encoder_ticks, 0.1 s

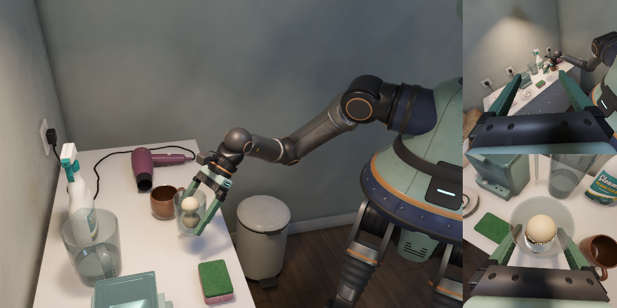R joints -10 37 34 119 -143 81 11, 416 -513 95, 64 -22 -74, -34 -94 -2, 75. L joints 47 36 -3 132 -73 72 -13, 326 69 427, 15 -98 -14, -98 -12 -16, 80. Torso joints 322. Camera 963 -95 729, -74 -41 -54, -50 86 3
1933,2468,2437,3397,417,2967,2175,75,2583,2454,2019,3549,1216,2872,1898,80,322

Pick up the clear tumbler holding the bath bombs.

1980,2487,2460,3393,452,3048,2245,64,2583,2455,2020,3549,1217,2872,1897,80,322
